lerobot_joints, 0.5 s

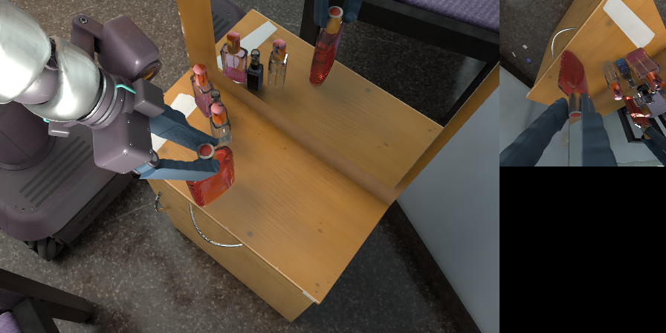R joints -23 19 27 23 20 4 -97, 646 140 148, 35 41 -84, -76 64 -1, 25. Torso joints 159. Camera 876 -36 729, -25 31 -92, 78 63 0
{"j1.pos": -23.1, "j2.pos": 18.6, "j3.pos": 27.1, "j4.pos": 22.8, "j5.pos": 19.7, "j6.pos": 4.4, "j7.pos": -96.6, "grip.pos": 22, "t1.pos": 159.3}

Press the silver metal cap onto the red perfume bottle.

{"j1.pos": -22.0, "j2.pos": 18.5, "j3.pos": 25.8, "j4.pos": 23.0, "j5.pos": 19.8, "j6.pos": 4.5, "j7.pos": -95.0, "grip.pos": 0, "t1.pos": 159.0}
